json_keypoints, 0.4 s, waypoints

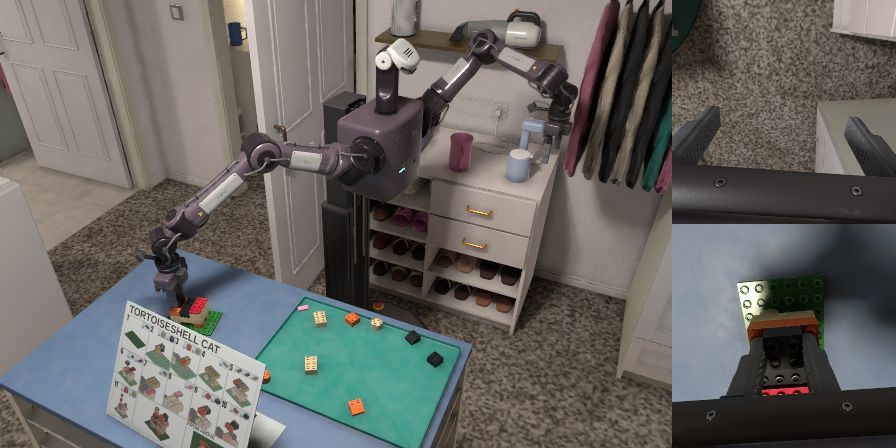R -229 -720 922, 0 0 -100, -38 93 0, 30. L 491 322 1138, 0 0 -100, 0 100 0, 110. Base. Camera 883 -1458 2036, -48 67 -57, 82 57 -3
{"right": {"points": [-229.3, -720.2, 1042.0, -219.5, -743.7, 922.0, -238.5, -697.1, 921.9]}, "left": {"points": [491.3, 322.4, 1258.0, 491.3, 387.1, 1137.8, 491.2, 257.1, 1138.1]}, "base": [0.0, 0.0, 0.000]}

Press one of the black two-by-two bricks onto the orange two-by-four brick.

{"right": {"points": [-229.1, -720.0, 1040.0, -213.5, -758.5, 920.1, -244.5, -682.3, 919.8]}, "left": {"points": [491.7, 322.0, 1258.3, 491.6, 386.9, 1138.3, 491.6, 256.9, 1138.3]}}
